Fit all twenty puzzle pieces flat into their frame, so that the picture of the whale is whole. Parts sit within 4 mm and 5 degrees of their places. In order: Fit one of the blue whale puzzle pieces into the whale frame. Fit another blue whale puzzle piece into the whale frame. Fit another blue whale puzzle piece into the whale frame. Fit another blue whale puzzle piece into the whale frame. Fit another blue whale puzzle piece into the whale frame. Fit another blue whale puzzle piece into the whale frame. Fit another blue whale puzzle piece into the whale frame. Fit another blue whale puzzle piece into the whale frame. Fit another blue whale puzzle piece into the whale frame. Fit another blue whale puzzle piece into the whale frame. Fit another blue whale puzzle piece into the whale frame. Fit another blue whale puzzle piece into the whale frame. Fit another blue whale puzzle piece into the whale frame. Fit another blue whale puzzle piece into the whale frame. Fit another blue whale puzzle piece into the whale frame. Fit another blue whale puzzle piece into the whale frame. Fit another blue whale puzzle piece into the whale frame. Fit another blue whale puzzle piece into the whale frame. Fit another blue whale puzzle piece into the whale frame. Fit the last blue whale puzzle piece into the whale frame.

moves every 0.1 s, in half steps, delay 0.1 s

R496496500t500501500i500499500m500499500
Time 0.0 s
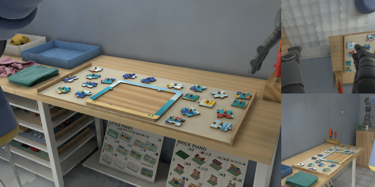C526 R595573428500600500424500565153t500408677i515590678m485590678e522462348

R484488491499500498500t500509500i500491500m500491500e490488497
R464478479499500496500t500512500i500488500m500488500e472470483
R445466467498502494500t500511500i500489500m500489500e465476458
R434460461500502494500t500509499i500490499m500490499e463492437
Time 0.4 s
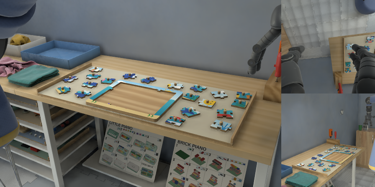C526 R592571426501600500424501565144t500416677i515582679m485582679e519458346

R433462457500502494500t500507499i500489499m500489499e458492434
R436466460500502496500t500506500i500489500m500489500e445468450
R437468464503502497500t500506500i500488500m500488500e439460457
R437470468506502498500t500507500i500488500m500488500e447484443
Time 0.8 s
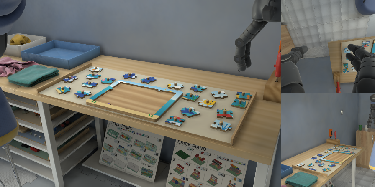C526 R577563417507600500426505567119t500427677i515568678m485568678e507454332

R439476469508502499500t500508500i500488500m500488500
R447482473511502500500t500508500i500488500m500488500
R451486478513502500500t500509500i500488500m500488500
R455492489515500501500t500509500i500488500m500488500
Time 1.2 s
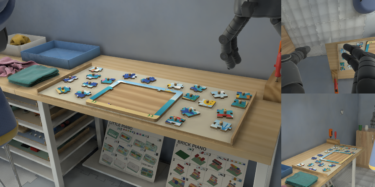C526 R564559411509599507427501568095t500436677i515553678m485553678e496454317

R458500497516500503500t500509500i500488500m500488500
R464510507519500506500t500509500i500488500m500488500
R469518520524498506500t500509500i500488500m500488500
R476532543529498508500t500511500i500488500m500488500
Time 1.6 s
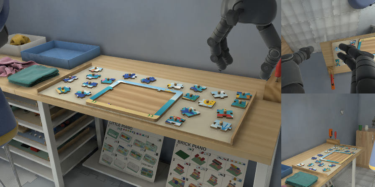C526 R557559410508598519427493568074t500445677i515541678m485541678e490464303

R480548567532498511500t500512500i500488500m500488500
R489560590530496512500t500512500i500488500m500488500
R496562604525496510500t500512500i500489500m500489500
R500558607518496508500t500512500i500495500m500495500
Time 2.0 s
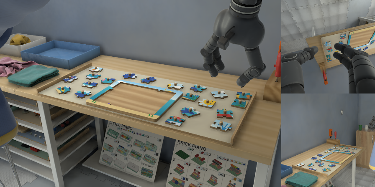C526 R553571427499591542427471561043t500460677i515526678m485526678e496484297

R499552601513496506500t500512500i500496500m500496500
R500542585508498505500t500512500
R498528563505498502500t500502499i500497499m500497499
R497516544t500509497i500491497m500491497
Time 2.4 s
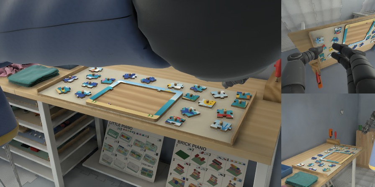C526 R554582448493587549427462557024t500474677i515521678m485521678e513506305

R496512536t500502500i500499500m500499500
R498512535500500500500t500510498i500495499m500495499
R499514537t500514495i500492497m500492497e540624545
R500516539498498501500t500499501i500502501m500502501e537622554
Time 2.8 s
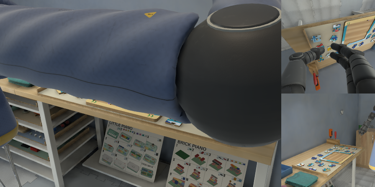C526 R554586456493586550427462556013t500480675i515516677m485516677e521524312

R498514541t500496503i500506502m500506502e537606565
R495512544497498499500t500492504e534582566
R493514543496498500500i500504501m500504501e528552558
R497514542496498500500e524520547
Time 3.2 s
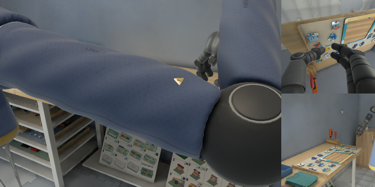C526 R554590465491587549426462555017t500479677i515519678m485519678e529548325

R497514542497498499500e522504541
R497514542497498499500e519504538
R497514544496498500500e520498542
R496516546495498498500e521494544
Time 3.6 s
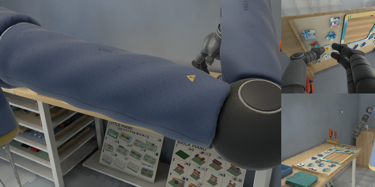C526 R554594474491588546425463555019t500479677i515519678m485519678e535551336

R494516547495496498500e521492545
R494516547495496498500e522488547
R496516551493498498500e523486555
R495516555492498496500e523484562
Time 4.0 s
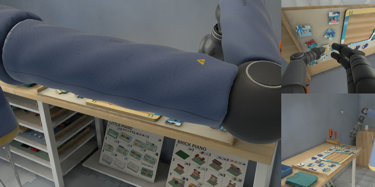C526 R554598483490590543424466555019t500479677i515519678m485519678e540549347

R493518560490496495500e524480570
R492522563490494495500e524478576
R492522569488494496500e523470585
R491524572485494495500e523462594
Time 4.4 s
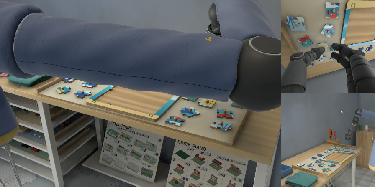C526 R553603498491593534421472554019t500479677i515519678m485519678e545545362

R490526574483494494500e521454607
R488528577482494492500e516456618
R489530583479492491500e509450631
R487536586478490491500e503444644
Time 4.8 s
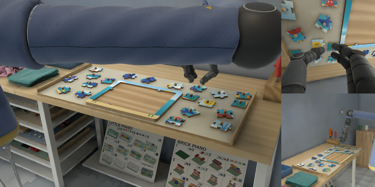C526 R552610514493597521417482553019t500479677i515520678m485520678e550536386

R486542582477488489500e493442646
R488542575477488489500e483436643
R491540555482492492500e479444619
R494534534489496493500e482462582
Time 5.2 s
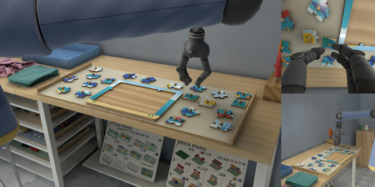C526 R550620531498600504412496548019t500479677i515520678m485520678e549522418

R497524514494498496500e489484540
R495508504499498498500
hold
hold
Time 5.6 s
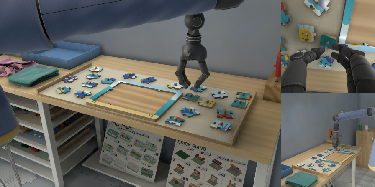C526 R550625534500600500412500547019t500479677i515520678m485520678e546516429

R496496501
hold
hold
R496494500
hold
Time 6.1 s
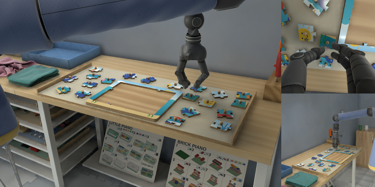C526 R550625534500600500411500546019t500479677i515520678m485520678e546516429

hold
hold
R499514496e498498507
R502530495e496486508
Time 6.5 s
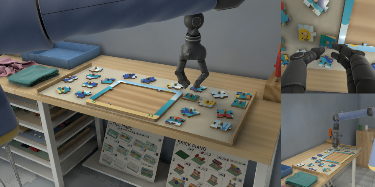C526 R550624534500600500411500546019t500479677i515520678m485520678e546516429

R500532496e495482510
R499526498e495484510
R497514499
hold
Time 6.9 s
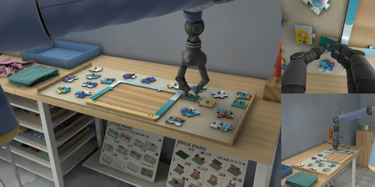C526 R550631533500600500411500546019t500479677i515520678m485520678e546512431

R499496498
hold
hold
hold
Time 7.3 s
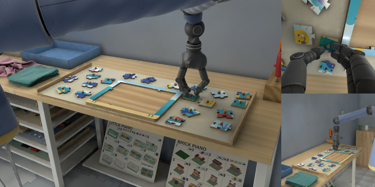C526 R551632533500600500411500546019t500479677i515520678m485520678e546512430

R497498499
R497500499
R498502501
R498502501
R496502500
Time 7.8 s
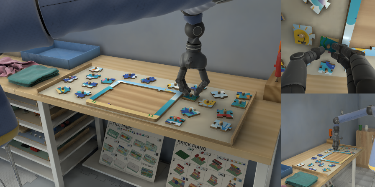C526 R551633533500600500411500546019t500479677i515520678m485520678e546512431

R496502500
R497496499
hold
hold
hold
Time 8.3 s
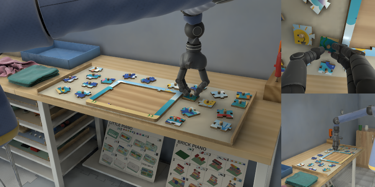C526 R551633533500600500411500546019t500478677i515519678m485519678e546512431

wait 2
R496496500t500505500i500495500m500495500
R495496498
R497496497t500505500i500495500m500495500
R497498499t500505500i500495500m500495500
Rt500505500i500495500m500495500
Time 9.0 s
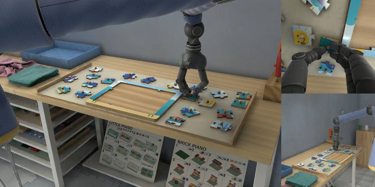C526 R550633533500600500411500546010t500483677i515515678m485515678e546512430

Rt500505500i500495500m500495500
Rt500500499i500500499m500495500
Rt500502499i500497499m500499500
Rt500505498i500495498m500498499
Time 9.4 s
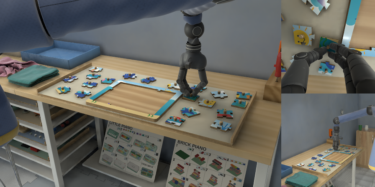C526 R550633533500600500411500546003t500486677i515513679m485510678e546512430

Rt500504499i500496499m500500499
hold
hold
R497472499e497484503
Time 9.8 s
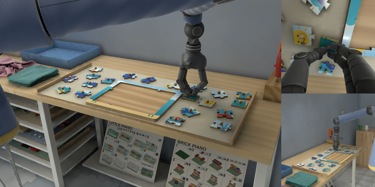C526 R550633533500600500411500546002t500486677i515513678m485509677e546512430

R492448496e492452501
R466444478e496450482
R433458457499498498500e503470463
R409476440500496500500e508488452
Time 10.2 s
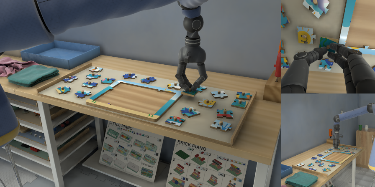C526 R549627532500600500411500546002t500486677i515513679m485509677e545504428

R395490431498494501500t500504499i500495499e509496450
R392496428i500495498e510504452
R390498428499496503500m500499500e508508459
R396502432499496503500e506506466
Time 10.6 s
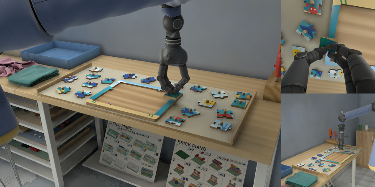C526 R529623519501600500410501544002t500487677i515513679m485509677e546502417

R409506440499496503500e503506475
R434512456e503512486
R460516474498498501500
R481510490
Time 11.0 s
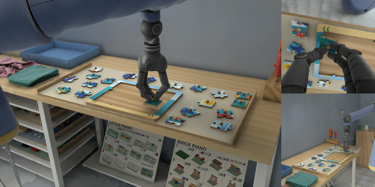C526 R508624505501600500409501541001t500487677i515513679m485508677e547502412

R492502496499500503500
hold
R497498499
hold
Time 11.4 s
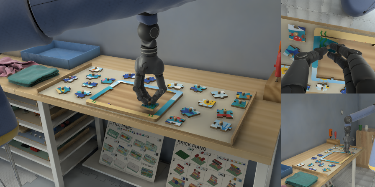C526 R506626503500600500409500541001t500487677i515513679m485508677e547503412

hold
R498500501
R498504501
R498506501
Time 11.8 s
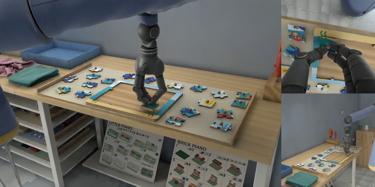C526 R506626503500600500409500541001t500487677i515513679m485508677e547504412

R498506501
R498508501
R498508501
R498506501
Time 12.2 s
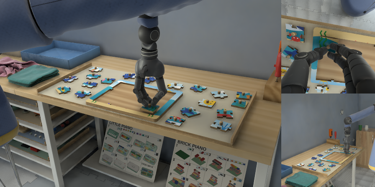C526 R506629504500600500409500541001t500487677i515513679m485508677e548505412

R497506499
R497506499
R497506499
R497504499
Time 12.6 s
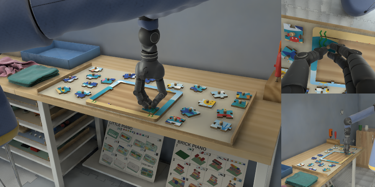C526 R506631504500600500409500541001t500487677i515513679m485508677e548506413

R497504499
R497504499
hold
R498498501
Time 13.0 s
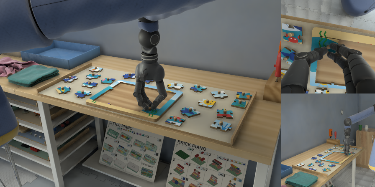C526 R506632504500600500409500541001t500487677i515513679m485508677e548507413

hold
hold
Rt500498500i500502500m500502500
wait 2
Rt500498500i500502500m500502500
hold
Rm500502500
Rt500498499m500502500
Rm500502500
Rt500498500i500499501m500503501
Rt500497501
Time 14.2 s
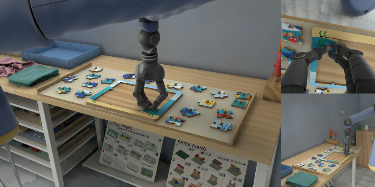C526 R506632504500600500409500541008t500483676i515516678m485512677e548507413

Ri500498500m500503500
Ri500499500m500502500
R497494499t500498500i500505499m500505500
R497476499t500498500i500507499m500505500
R493456503i500506499
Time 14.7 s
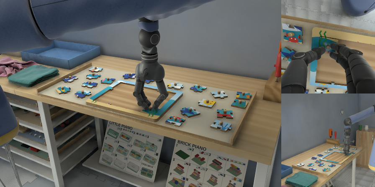C526 R506631503500600500409500541014t500480677i515516678m485517678e548507413

R465458520499492498500i500502500m500502500e493474526
R433470538499486498500e487476563
R409484553500482500500e481488591
R395494561500480500500e477494603
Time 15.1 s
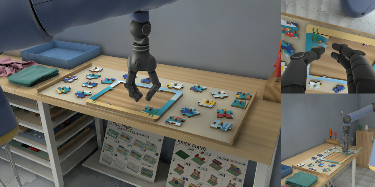C526 R497624509501600500406501535018t500479677i515520678m485519678e546502419

R389498563500478500500e468496614
R391498562500478500500e465496611
R390498560501478502500e461500607
R390498560501478502500e456502604
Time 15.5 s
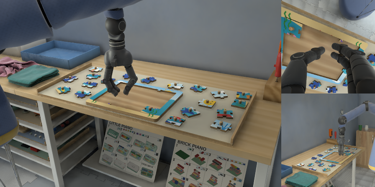C526 R474624523501600499402501519018t500479677i515520678m485519678e539500444

R390498560501478502500e448502605
R391498562500478500500e443502605
R391498562500478500500e438504602
R391498562501478502500e432506598
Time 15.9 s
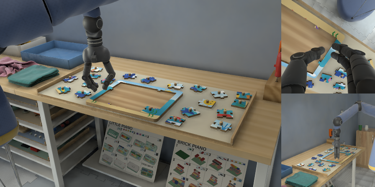C526 R450624537501600499400501502018t500479677i515520678m485519678e527499469

R391498562503478501500e430508593
R390498560503478501500e426506588
R390498560501478502500e419506586
R393500562500478500500e418508582
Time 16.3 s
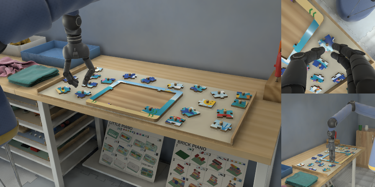C526 R427624551500600499401500485018t500479677i515520678m485519678e511499491

R403506556502480499500e422512572
R415512547503484501500e432514558
R441518531503488501500
R468520516
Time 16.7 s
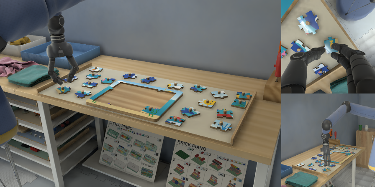C526 R407626562500600499404500472018t500479677i515520678m485519678e493501508

R488512507
hold
R499498498500498500500
hold
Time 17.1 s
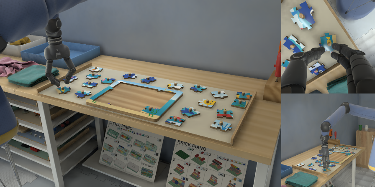C526 R405629564500600500405500470018t500479677i515520678m485519678e489503511

R497498499500500500500
R497500499t500505500i500496500m500497500
R497506497i500495500m500496500
R496514495t500505500i500495500m500496500
R497518497t500505500i500495500m500496500
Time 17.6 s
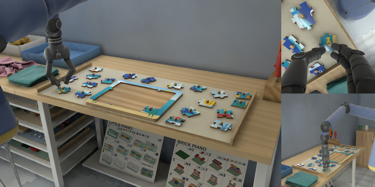C526 R405629563500600500405500470013t500482677i515517678m485518678e489503511

R497516499t500505500i500495500m500496500
R497510499t500505500i500495500m500496500
R497506499t500501500i500499500m500496500
Rm500496500
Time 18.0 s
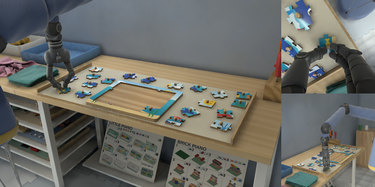C526 R405633563500600500405500470004t500487677i515513679m485513678e489506511

Rt500500499i500500499m500496500
Rt500502499i500498499m500499500
Rt500504498i500495498m500499499
Rt500505498
hold
R497496499
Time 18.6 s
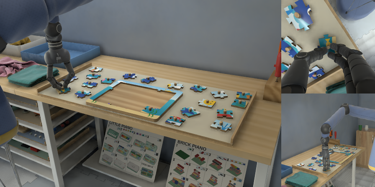C526 R405633563500600500405500470002t500487676i515514678m485509677e489506512

R497474499
R503452497
R528448483500494500500
R557460464500490500500e554464450
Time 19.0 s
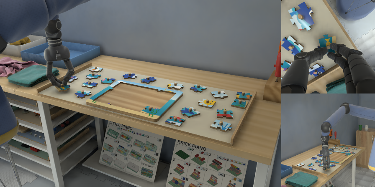C526 R405630563500600500405500470001t500488676i515514678m485509677e490503510

R584476449500486500500
R597488440500484500500
R600496437498482501500
R601498439498482501500e578488413
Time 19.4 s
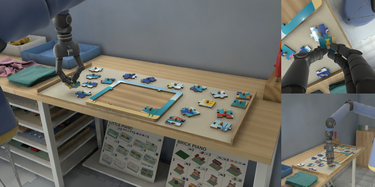C526 R419623554500600500408500462001t500488676i515514678m485509677e504497496

R601498439499482498500
R598496437499482498500
R600498437497482499500e569496404
R601498439497482499500e565494399
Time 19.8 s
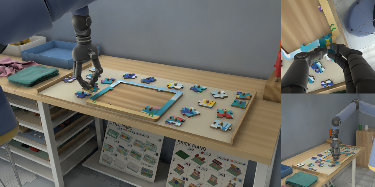C526 R444623538500600500415500448001t500488676i515514678m485509677e521495476

R601498439499482498500e561496394
R598498437499482498500e555498392
R600496437499482498500e548498390
R599498439499484498500e544502389
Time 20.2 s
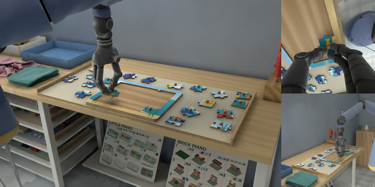C526 R466623525500600500423500437001t500488676i515514678m485509677e534493453

R590502445499484498500e537504399
R576506452497486499500
R552510468497490499500
R529514481
